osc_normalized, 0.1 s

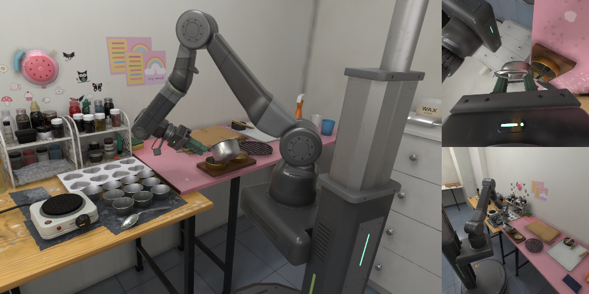R 363 189 900, -31 -82 -48, 76 9 -65, 31. Base. Camera -545 560 1292, 84 -41 -36, -42 -90 5

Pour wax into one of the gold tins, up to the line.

[-0.003, 0.001, -0.005, 0.002, 0.023, -0.001, 0.99, 0.000, 0.000, 0.000]
